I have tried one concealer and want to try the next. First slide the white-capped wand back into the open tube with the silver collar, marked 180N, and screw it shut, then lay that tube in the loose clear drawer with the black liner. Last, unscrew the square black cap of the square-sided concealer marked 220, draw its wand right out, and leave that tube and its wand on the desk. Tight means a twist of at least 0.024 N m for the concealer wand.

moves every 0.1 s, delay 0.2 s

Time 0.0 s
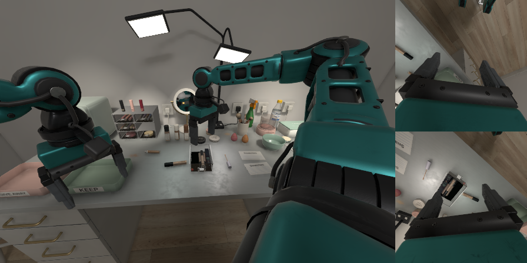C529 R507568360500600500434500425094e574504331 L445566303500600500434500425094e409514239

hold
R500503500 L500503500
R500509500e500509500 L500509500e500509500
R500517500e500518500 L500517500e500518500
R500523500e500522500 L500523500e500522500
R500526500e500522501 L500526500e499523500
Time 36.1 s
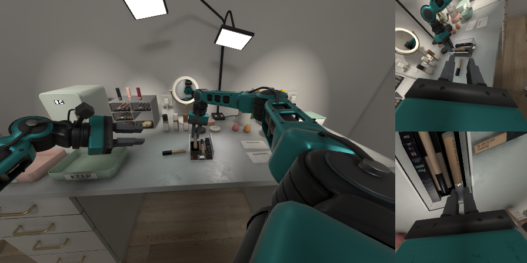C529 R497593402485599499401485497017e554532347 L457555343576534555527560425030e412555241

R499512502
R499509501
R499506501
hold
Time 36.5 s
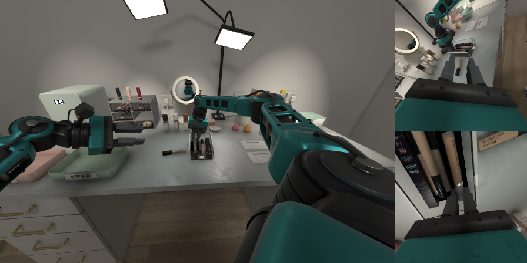C529 R497599402484599499401484497017e553534347 L457555343576534555527560425030e412555242

R500501500500500500510
R500500500500500500503
hold
hold
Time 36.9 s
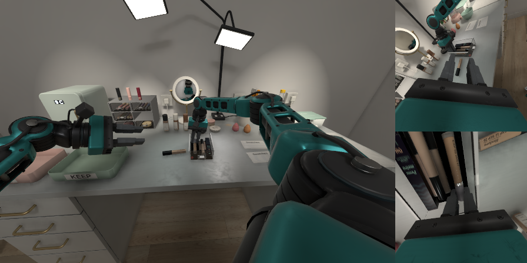C529 R497600403484599499401484497023e552534347 L457555343576534555527560425030e412555242

hold
hold
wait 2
R501491499e502493499 L500500500504502503500e500500500
R501480498 L500500500509504507500
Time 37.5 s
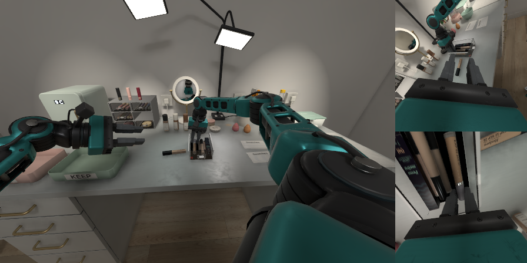C529 R497600403484599499401484497020e552534347 L457555343576534555527560425030e412555242

R501467498 L500500500513506510500
R499460496500503500500 L500500500515507511500
R489462489497518498500 L500500500516507512500
R478470482495535496500 L500500500517508512500
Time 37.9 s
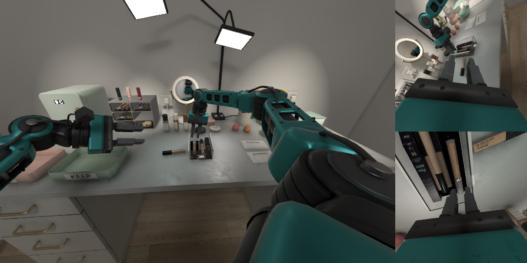C529 R497586401484599500401484499020e555529346 L457555343576534555512576436030e412555242

R470481477495543495500e485487502 L500500500517508512500
R468491475495545495526e480488503 L500500500516507512500
R466499474496545495500 L500500500516507512500
R466505474497544495500 L500500500516507511500
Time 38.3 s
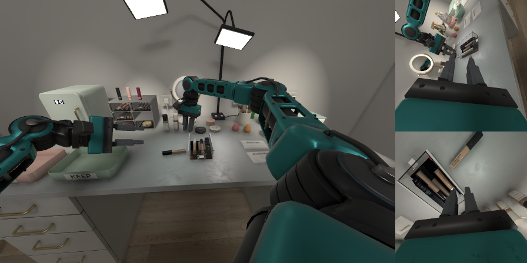C529 R485577392491600500417493556020e549524347 L457555343576535555490590457030e413556242

R470512476498541495500 L500500500514506509500
R474516479499536496500 L500500500511505508500
R481517485499526498500e485500500
R488515491500517499500 L500500501501501501500
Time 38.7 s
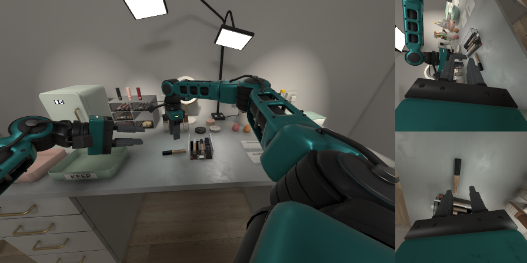C529 R472582381499600500464499593046e538524348 L457555343576534555473594479030e413557242

R494509495500510499500
R497504498 L501500500
R499501500500501500500
hold
